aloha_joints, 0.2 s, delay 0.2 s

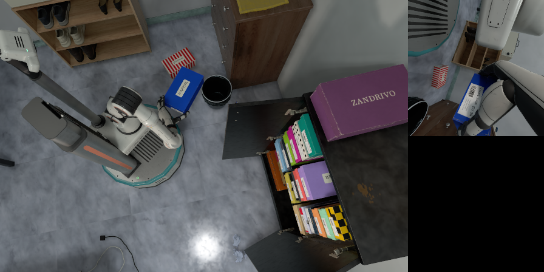R joints 79 25 140 -103 -96 -33, 320 -154 551, 89 16 -43, -17 98 0, 136, tips 23 -16 174, 31 154 173, 6 153 175, -17 159 166, -39 149 145. Torso joints 176. Base. Camera -12 -738 1987, 19 21 -96, 63 -78 -5
[1.376, 0.436, 2.441, -1.798, -1.669, -0.580, 1.00, 0.023, -0.016, 0.174, 0.031, 0.154, 0.173, 0.006, 0.153, 0.175, -0.017, 0.159, 0.166, -0.039, 0.149, 0.145, 0.176, 0.000, 0.000, 0.000]

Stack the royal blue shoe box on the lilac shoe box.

[1.392, 0.426, 2.442, -1.823, -1.675, -0.577, 0.99, 0.015, 0.009, 0.176, 0.029, 0.123, 0.180, 0.007, 0.141, 0.176, -0.016, 0.149, 0.170, -0.038, 0.149, 0.145, 0.176, 0.000, 0.000, 0.000]
